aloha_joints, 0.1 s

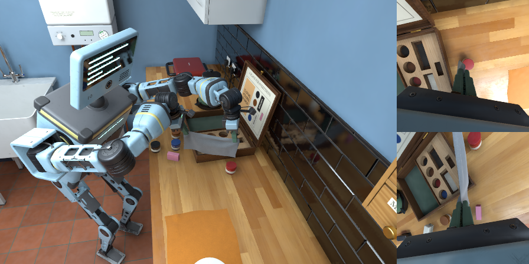R joints 132 0 -79 88 -91 81 -103, 462 150 182, 26 33 -91, 28 -93 -26, 2. L joints 137 18 -98 51 -82 92 -137, 683 196 181, 20 4 -98, 19 -98 0, 2. Torso joints 396. Base. Camera 844 -665 885, -29 73 -62, 92 39 3
[2.395, 0.316, -1.712, 0.889, -1.439, 1.604, -2.394, 0.02, 2.311, -0.006, -1.386, 1.541, -1.590, 1.416, -1.795, 0.02, 0.396, 0.000, 0.000, 0.000]

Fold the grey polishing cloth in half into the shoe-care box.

[2.395, 0.316, -1.712, 0.891, -1.440, 1.603, -2.394, 0.00, 2.311, -0.006, -1.386, 1.542, -1.590, 1.416, -1.794, 0.00, 0.396, 0.000, 0.000, 0.000]
